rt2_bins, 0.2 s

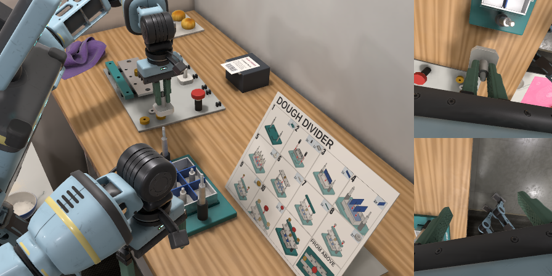R 469 -362 1058, 0 0 -100, -64 -77 0, 110. L 428 214 1020, 0 0 -100, -88 -48 0, 15. Base. Camera 577 -953 1789, -2 79 -61, 100 2 -1

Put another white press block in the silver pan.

0 128 128 128 128 128 128 0 130 93 139 127 128 130 255 128 128 128
